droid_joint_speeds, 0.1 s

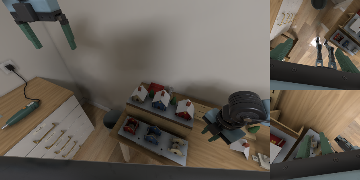R joints 108 70 -110 135 -100 78 -52, 319 -296 955, 0 0 -100, -89 -45 0, 24. L joints -17 145 40 88 135 -87 31, 471 287 1261, 0 0 -100, 0 -100 0, 110. Torso joints 491. Base. Camera 129 4 1415, 69 3 -72, 5 -100 0

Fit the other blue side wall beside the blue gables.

[-0.02, 0.51, 0.10, -0.40, 0.10, 0.06, -0.30, 0.78, -0.01, 0.00, 0.00, -0.02, 0.00, 0.00, -0.01, 0.00, 0.000, 0.000, 0.000, 0.00]
